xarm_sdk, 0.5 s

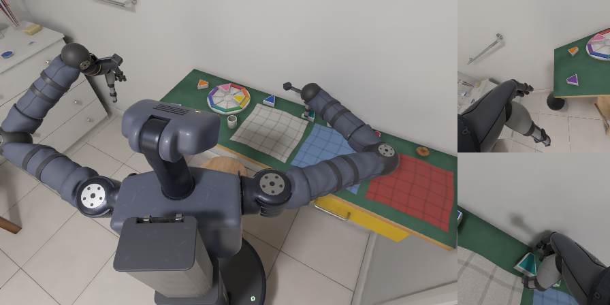R 549 -463 865, 6 -4 -100, 80 -59 8, 39, tips 15 10 124, 15 84 126, 6 44 74, -10 40 66, -21 39 59. L 500 286 1063, 0 0 -100, -100 0 0, 96, tips 15 12 123, 21 -106 124, 4 -106 125, -13 -107 122, -28 -104 102. Base. Camera -246 -140 1643, 60 3 -80, -1 -100 -5
right.set_servo_cartesian([549.3, -463.3, 864.6, 175.6, -0.1, 53.8])
right.set_gripper_position(346)
right.move_thumb(15.0, 9.8, 123.9)
right.move_index(15.4, 84.2, 125.6)
right.move_middle(6.2, 43.6, 74.4)
right.move_ring(-10.1, 40.3, 65.9)
right.move_little(-21.2, 38.8, 59.4)
left.set_servo_cartesian([500.3, 286.2, 1063.1, 180.0, 0.0, -90.0])
left.set_gripper_position(850)
left.move_thumb(15.1, 12.0, 123.1)
left.move_index(21.1, -105.7, 124.2)
left.move_middle(4.0, -106.2, 125.3)
left.move_ring(-12.5, -106.9, 121.5)
left.move_little(-28.1, -104.4, 102.2)
base.move(0.0, 0.0, 0.0)

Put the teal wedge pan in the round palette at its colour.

right.set_servo_cartesian([550.7, -464.6, 851.8, 176.2, 0.1, 53.8])
right.move_thumb(15.0, 10.0, 123.6)
right.move_index(15.4, 84.4, 125.6)
right.move_middle(6.2, 43.6, 74.5)
right.move_ring(-10.2, 40.4, 65.4)
right.move_little(-20.9, 38.9, 59.4)
left.set_servo_cartesian([500.3, 286.4, 1063.0, 180.0, 0.0, -90.0])
